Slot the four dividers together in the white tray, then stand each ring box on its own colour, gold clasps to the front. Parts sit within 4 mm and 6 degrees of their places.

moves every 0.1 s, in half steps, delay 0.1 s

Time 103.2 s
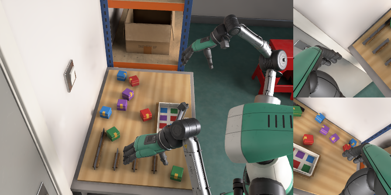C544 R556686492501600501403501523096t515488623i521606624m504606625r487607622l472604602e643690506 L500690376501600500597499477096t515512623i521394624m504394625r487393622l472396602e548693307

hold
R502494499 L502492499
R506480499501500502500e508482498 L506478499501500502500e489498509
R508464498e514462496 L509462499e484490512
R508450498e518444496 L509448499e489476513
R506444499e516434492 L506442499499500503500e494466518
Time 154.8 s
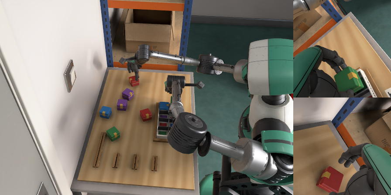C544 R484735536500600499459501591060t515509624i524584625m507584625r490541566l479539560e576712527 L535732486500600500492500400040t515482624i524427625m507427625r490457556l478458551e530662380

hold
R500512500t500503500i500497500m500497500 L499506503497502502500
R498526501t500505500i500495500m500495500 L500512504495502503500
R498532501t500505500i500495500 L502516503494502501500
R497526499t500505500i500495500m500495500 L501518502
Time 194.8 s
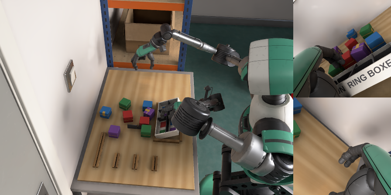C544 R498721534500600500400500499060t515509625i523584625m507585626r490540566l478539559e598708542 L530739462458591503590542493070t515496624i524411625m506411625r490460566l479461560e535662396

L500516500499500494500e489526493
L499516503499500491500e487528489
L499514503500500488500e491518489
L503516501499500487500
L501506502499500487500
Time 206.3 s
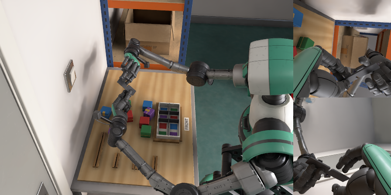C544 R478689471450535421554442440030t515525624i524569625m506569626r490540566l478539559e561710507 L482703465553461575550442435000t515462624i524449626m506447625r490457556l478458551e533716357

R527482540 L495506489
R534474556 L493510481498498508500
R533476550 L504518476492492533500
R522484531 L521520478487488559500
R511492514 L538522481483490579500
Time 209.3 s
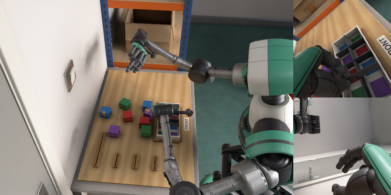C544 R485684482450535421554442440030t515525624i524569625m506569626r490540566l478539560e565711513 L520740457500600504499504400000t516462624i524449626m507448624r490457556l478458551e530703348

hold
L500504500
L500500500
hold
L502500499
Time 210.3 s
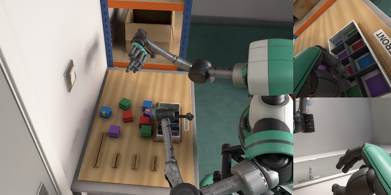C544 R485684482450535421554442440030t515525624i524569625m506569626r490540566l478539560e565711513 L520746456497600504500504400000t516462624i524449626m507447624r490457556l478458551e531705348

hold
hold
hold
R501504506500500488500t500495500i500505500m500505500e505496509 L500500500t501494498i499503499m499503499
R505508516498502473500t500489500i500511500m500511500 L500502500t501500500i500501500m500501500
R510516531496504448500t500485500i500514500m500514500 Lt500501500i500499500m500499500
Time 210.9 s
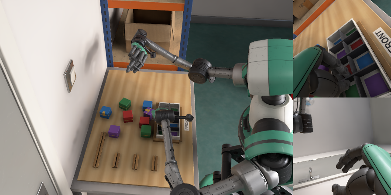C544 R485684483451537421553440440031t515524624i524570625m506570626r490540566l478539560e565711514 L520747456497600504500504400000t516462624i524449626m507447625r490457556l478458551e531706348

R514526543496508428500 Lt500502500i500498500m500498500
R515530547495510416500 L500498500t500502500i500496501m500497500
R515530547498512417500 L500492500t500503500i500497500m500497500
R512522535501512436500 L502480499t500508500i500489500m500492500r500501504l500501503
R508514521504508460500 L502470499t500512499i499491498m500487500
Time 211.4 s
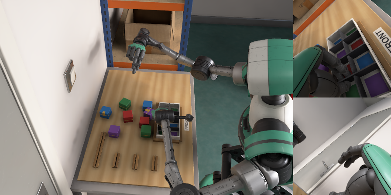C544 R489691493475558422504421439060t515509624i524584625m506584626r490540566l478539560e569711520 L520747456497600504500504400006t515465625i525445626m507444625r490457556l478458551e531706348

R504504510503504482500 L500464500t500516500i500485500m500483501r500502507l501502506
L500460500500498500500t500515500i500483500m500484501r500501504l500501503
R500500500500500500500 L497448507500490500500t500509500i500486500l500500503
L489438516499478498500r500500502l500500502e489464516
L476456533499454498500
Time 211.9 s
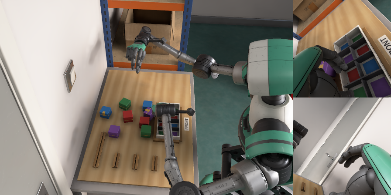C544 R490694496483563424487422438060t515509624i524584625m506584626r490540566l478539560e571711522 L520737457497600504503504400045t515484625i524424626m507423626r490459562l478460556e530702349

L464484545500430496500r500500502
L458504554500418496500r500500502l500500501
L455508556500414496500
L456508558499416498500
L460508553498422501500
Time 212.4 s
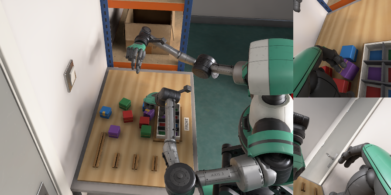C544 R490694496483563424487422438060t515509624i524584625m506584626r490540566l478539560e571710522 L511732468500600501557501418048t515485624i524422625m507422626r490459565l478460558e526697363

L470508539498442501500l501501501
L481508523500464500500e502492546
L492506510500484500500
hold
hold
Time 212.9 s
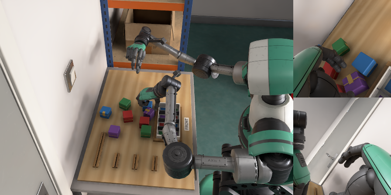C544 R490694496483563424487422438060t515509624i524584625m506584626r490540566l478539560e571711522 L504734476501600500587500450048t515485624i524422625m507422626r490459566l479461560e526695378

hold
L502518499t500497500i500503500m500504499
L501534497498500501500t500495500i500505500m500506499
L501542497
L500534500t500496500i500505500m500505500
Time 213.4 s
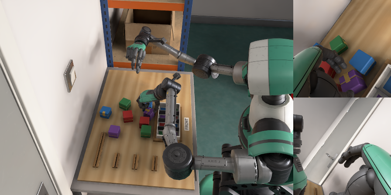C544 R490694496483563424487422438060t515509624i524584625m506584626r490540566l478539560e571711522 L504739476500600499587500450041t515482624i524425625m507426625r490459566l479461560e526697378

L500520500t500496500i500504500m500504500
Li500504500m500504500
L502500499t499501500i500504500m500499500
Lt500497500i499501500m499501500
Lt500491499i499502500m499503499r500500498l500500498
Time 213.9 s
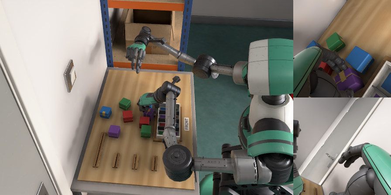C544 R490694496483563424487422438060t515509624i524584625m506584626r490540566l478539560e571711522 L504743476500600499587500450036t515481625i524430625m507429625r490459566l479461560e527699378

R502498499501500497500 L500498500t501487497i499503499m499506498r500500497
R502502496502502487500 L500484500i500504499l501500497
R504508491502506473500e515506512 L500462500501502502500t501488498i500507499m500507499r500500497
R510518482507514446500 L503432498510506505500m500507498r500500497l501499497
R515526474512520424500 L506414494522514512500e494476456
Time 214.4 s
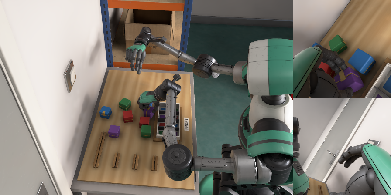C544 R491695495490566426475426438060t515509624i524584625m506584626r490540566l478539560e572711523 L504738476499600500586501450034t515478624i524430625m506430625r490459562l479461556e526698378

R515530467517524412500 L507416489540528527500r500500497l500500498
R514530466522526409500 L508428483556540541500l500500498
R514534466526526409500 L512444481564544550500i499505499r500499497l500500498
R513530468529524417500 L511448484560542552500
R511524479525518438500 L510464489545532543500
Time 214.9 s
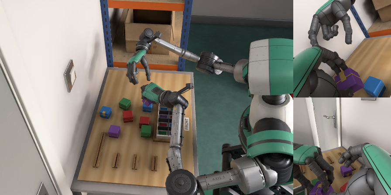C544 R496704487530572437422481440060t515509624i524584625m506584626r490540566l478539560e576710527 L505718475475586544561549439034t515479625i524430626m506430625r491459558l479460553e528700357

R507514489518512461500 L507478493527520528500m500506499r499499498l500499499
R504506495509506480500 L504492500514508515500
L501498502
L500500500m500506498r500499499l500499499
hold
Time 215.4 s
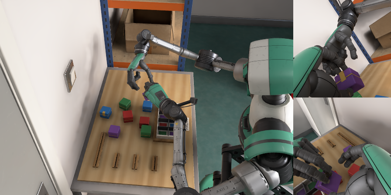C544 R498707485544569442416508446060t515509624i524584625m506584626r490540566l478539560e574706527 L506713474466571561543570443034t515479625i524430626m506430626r490458556l478459552e533709346

hold
hold
R510512489500498500500t500507500i500495500m500495500
R515526479499498498500
R518530475i500495500m500495500
R515524479t500504500i500495500m500494500
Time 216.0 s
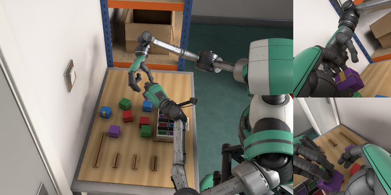C544 R500709483544569443417508445052t515514624i524580625m506581626r490540566l478539560e575708527 L506714474466572561543570443034t515479625i524430626m506431626r490457556l478458551e533709346

R512514488t500504500i500495500m500494500
Ri500495500m500494500
Rt500504500i500494500m500494500
Rt500501500i499499500m500499500
Rt500505499i499498499m500498498r500500499l501500499
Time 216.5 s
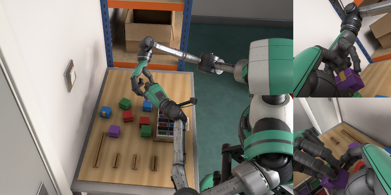C544 R502713480545569443417508445041t515517625i524574626m506573626r490540566l478539560e577711528 L506714474466572561543570443034t515479625i524430626m506431626r490457556l478458551e533709346

Rt501510498i499496499m500496498r500500497l501500497
Rt501512498i500495499m500494498
Rr500500497
Ri500494499r500500497l500500498
Rl501500498
Ri499494499r500500497l501501498
Rr500500497l500501498
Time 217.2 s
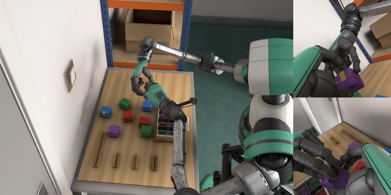C544 R502713480545569443417508445040t515519624i524574625m507574625r490540561l479539555e577711528 L506713474466571561543570443034t515479625i524430626m506430626r490457556l478458551e533709346

Lt500491498i500504499m500504499
Rt500511498m500494499r500501498l500500498 Lt500497500i500501500m500502500
Lt500501500i500499500m500499500
Rr500501498l500501498 Lt500501500i500499500m500499500
Lt500502500i500498500m500498500
Lt500502500i500498500m500498500
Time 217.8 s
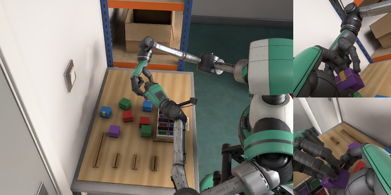C544 R502713480545569443417508445040t515519624i524574625m507574625r490541557l479541552e577711528 L506713474466571561543570443037t515481625i524428626m506429626r490457556l478458551e533709346

Rr499502499 Lt500505500i500494500m500494500r500501502l500501501
Lt500508500i500491500m500490500
Lt500506500r500500505l501502505
Lt500503500r500501504l501501504
Lm500499499r500501507
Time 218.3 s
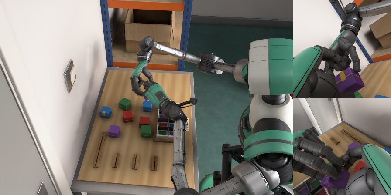C544 R502713480545569443417508445040t515519624i524574625m507574625r490543556l478541551e577711528 L506714474466572561543570443054t515488625i524419626m507419626r490458559l478460554e533709346

Ll500500502
Lr500501504
Ll500500502
hold
Lr500500501l500500502
L502496499
L505488490
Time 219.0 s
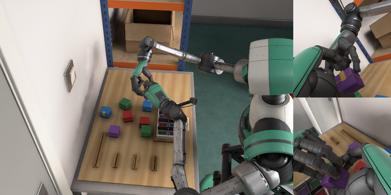C544 R502713480545569443417508445040t515519624i524574625m507574625r490543556l478541551e577711528 L506713474466572561543570443055t515488625i524419626m506419625r490460566l478460558e533709346

R500498500 L510476478499500498500l501500501e498474478
R496490505 L506464452492496491500
R497484507502496503500 L494456429481492481500
R513488487506484522500e507494507 L470460408468484470500
R537502461511472540500 L451474401456478463500
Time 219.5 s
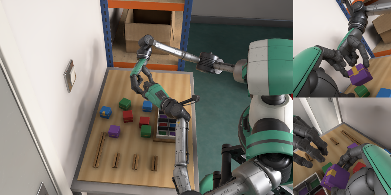C544 R501711481544570444418507444040t515519624i524574625m507574625r490543556l478541551e576710528 L505706463471579554552560439055t515488625i524419626m506418625r490460566l479460559e533700339

R560516437515460552500 L445482398452474459500
R572524423520452556500 L449484405453474461500
R577528415525444555500 L461486428463480471500
R578528413527442552500 L475490455475488482500
R581530413530440545500 L489496478
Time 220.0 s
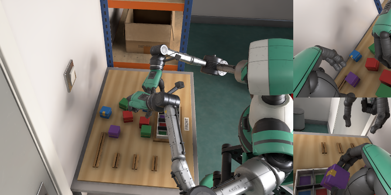C544 R517717464523593472450487415040t515519624i524574625m507574625r490543556l478541551e582716530 L494703439491598517576518438055t515488625i524419626m506418625r490460566l479460559e535682334

R577534415531442540500 L498498492494498499500
R563548431528452530500
R543560452520464521500
R523556476511482510500
R509540492504494502500
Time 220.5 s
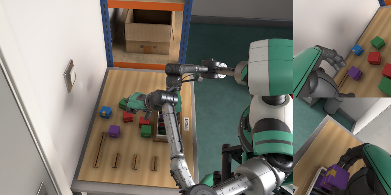C544 R533729448500600500492500400040t515519624i524574625m507574625r490543556l478541551e581720527 L493702436492599513577514438055t515488625i524419626m506418625r490460566l479460559e535681335

R503522501
hold
L500500500
hold
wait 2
R500502500498500501500
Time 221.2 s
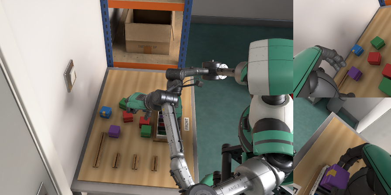C544 R533733448500600500492500400040t515519624i524574625m507574625r490543556l478541551e583722527 L493702437492599513577514438055t515488625i524419626m506418625r490460566l479460559e534681335

R497506499497500502500
R498520501
R500532500t502511498m499493498
R502534499
R500528500
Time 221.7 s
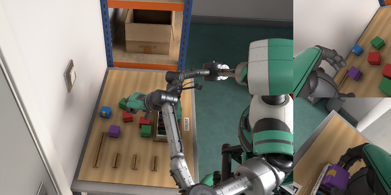C544 R533738448500600499492499400040t515519624i524574625m506573625r490543556l478541551e585723527 L493702437492599513577514438055t515488625i524419626m506418625r490460566l479460559e534681335

R501516502
hold
hold
hold
R499500498t500506499i500497499m500497499 Lt500503499i500497499m500497500
R499502498t500501500i500499500m500499500
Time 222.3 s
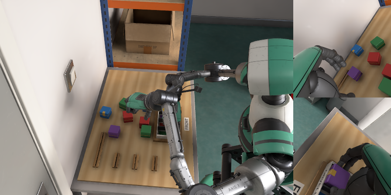C544 R533741448499600499492499400040t516519624i524574625m506573625r490543556l478541551e586725528 L493702437492599513577514438055t515488625i524419626m506418625r490460566l479460559e534681335

Rt500499500i500501500m500501500 Lt500502500i500498500
R503498501t500499500i500502500m500502500
R501484502t500498500i500503500m500503500
R500470500t500498500i500503500m500503500
R499458498t500492500i500508500m500509500r500500503l500499502 L500498500
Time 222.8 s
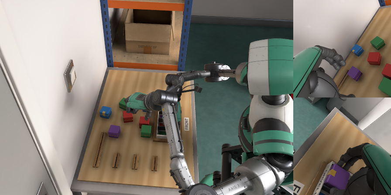C544 R533740448499600499492499400044t516516624i524576625m506575625r490543556l478541551e586725528 L493703437492599513577514438060t515491624i524416626m507416625r490460566l479460559e534681335

R500456500t500494500r500499504l501498505
R499458503498498501500i500506500r500498507l500499504
R500456507497496502500
R497436525489492505500r500501503l500500502
R495412545480488510500r500500502e509474523 L501500502
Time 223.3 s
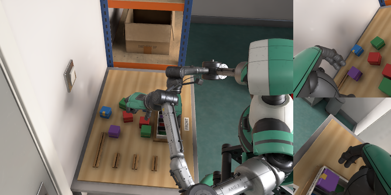C544 R532730449499600498494497400059t515510624i524584625m506584625r490541562l478540556e582721527 L493702437492599513577514438060t515491625i524416626m507416625r490460566l479460559e534681335

R493398558474484516500r500500502 L506506513500506504500
R494394562473484517500r500499502l500500502 L512518530497514511500
R493394565473482517500 L520534556494530520500e487506524
R491394566474482518500 L527548579492542529500
R490396565475482520500r500500501l501500501 L533556592488550533500
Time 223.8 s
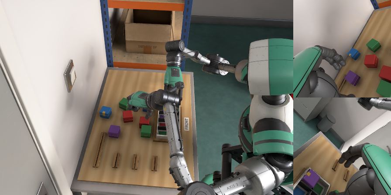C544 R530704462488596476508477403060t515509624i524584625m506584625r490541565l478540558e585715532 L495706443486598513569518430060t515491625i524416626m507416625r490460566l479460559e533682337

R492396564473484521500 L536560597484550535500
R494396562473484521500 L537560599481550535500e476510576
R494396562476484522500l500499501 L536562600479550534500e480506585
R493400561477484524500 L536560600477550535500e484502592
R492406556479486522500 L535562598474548535500
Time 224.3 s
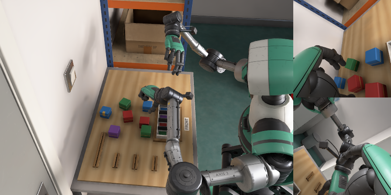C544 R528677477477584452529458414060t515509624i524584625m506584625r490541566l479539559e580708532 L503721467463592509526520405060t515490625i524416626m507416625r490460566l479460559e527685355

R495430541484490517500 L532562591473544533500
R497454525490494511500 L526560578477536528500
R499480510 L519552550484524517500
L508540521493510507500
R499500498 L500520504
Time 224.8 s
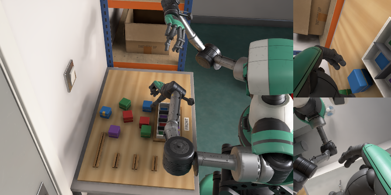C544 R526661487471574439541452422060t515509624i524584625m506584625r490540566l478539560e576701531 L509736488444582507489501401060t515490625i524416626m507416625r490460566l479460559e526687377

hold
hold
hold
L491514501500502500500t500495500i500505500m500505500
L482528502
L478534502t500495500i500505500m500505500
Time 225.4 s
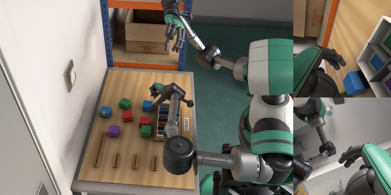C544 R526661487471574440541453422060t515509624i524584625m506584625r490540566l478539560e576701531 L509739489443582507487500401058t515490625i524417626m507416625r490460566l479460559e526688378

L480528503502502499500t500496500i500505500m500505500e501510502
L487516501t500496500i500505500m500505500
Lt500496500i500506500m500505500
Lt500496500i500506500m500505500
Lt500501500i500503500m500505500
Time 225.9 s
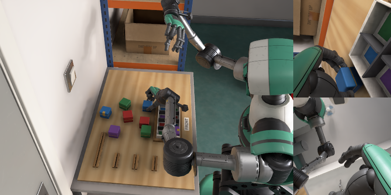C544 R526661487471574440541453422060t515509624i524584625m506584625r490540566l478539560e576701531 L505745490444582508486500401043t515483625i524425626m506425625r490460566l479460559e526691379

Lt500499500m499500500
Lt500493499i499503499m500501499r500500499l500500499
Lt501487498i499504499m500502499r500500497l500500497
L500498500t501486498i499505499m500504499
L500484500t501488498i499506499m500505499r500500497
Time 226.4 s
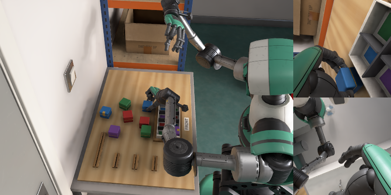C544 R526661487471574440541453422060t515509624i524584625m506584625r490540566l478539560e576701531 L505745490444582508486500401040t515482624i524427625m506426625r490460565l479460558e526691379

L502462499t501488498i499508499m500506499r500500497l501500498
L501430497504498495500r500500497l501499498
R502498499 L498410492511496487500r500500497l500499498
L490418480525488464500r500500497l500500498e496486451
L484438466540480443500e497514427
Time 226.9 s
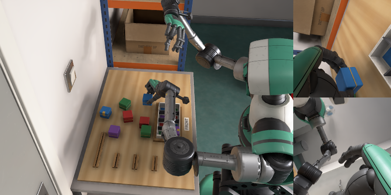C544 R526661487471574439541453422060t515509624i524584625m506584625r490540566l478539560e576701531 L505731489449585512488507401040t515482624i523427626m506427625r491460560l479459554e526686376

L477454458547474427500r500499497l500499498
L476458456545472421500
L477464458540472417500
L478466460537474414500r499499499l500499499
L478468460530476411500
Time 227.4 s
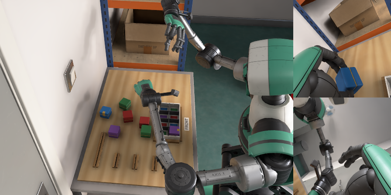C544 R526661486471574440541453422060t515509624i524584625m506584625r490540566l478539560e576701531 L501720479504591542529539412040t515482624i523428626m506427625r491459557l479459552e526694358

R499500498 L477468458526478409500e512536469
R491508494 L479470459521482408500t500488498r500499499l500500499e511530477
R482520485 L480472460518484407500e511530484
R462538472 L481472462515488406500e511528491
R445556456 L481474462511494404500e509524495
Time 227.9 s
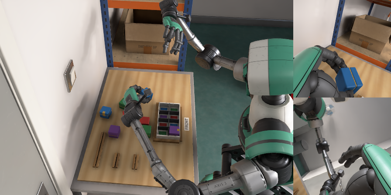C544 R523663484471574440541453422060t515509624i524584625m506584625r490540566l478539560e575702530 L498711470556553564568514428040t515482624i523428626m506427625r490458556l478458551e530704351

R434568449 L484474463509500403500e506520501
R430570447 L485476464507504404500e503520505
R433566447 L486472466507510409500e504524514
R439562450 L489476467506514414500e507538524
R455548464 L493480476505514436500e508538525
